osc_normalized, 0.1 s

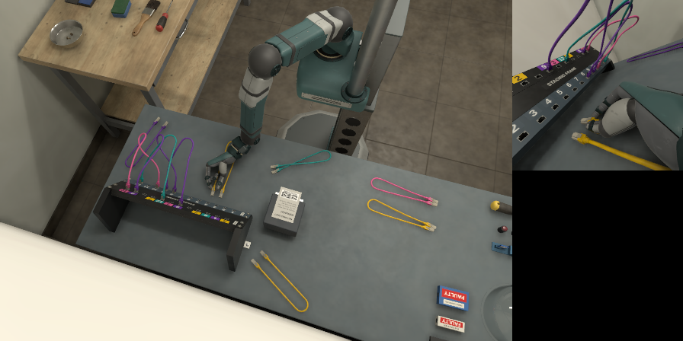R 343 577 850, -15 92 -35, 99 16 0, 1, tips 16 35 125, 16 58 126, 7 44 74. Base. Camera -4 933 2090, 16 -34 -93, -95 -30 -5

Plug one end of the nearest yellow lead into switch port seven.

[0.000, 0.000, 0.000, 0.000, 0.000, 0.000, 0.99, 0.000, 0.000, 0.000, 0.000, 0.000, 0.000, 0.000, 0.000, 0.000, 0.000, 0.000, 0.000]
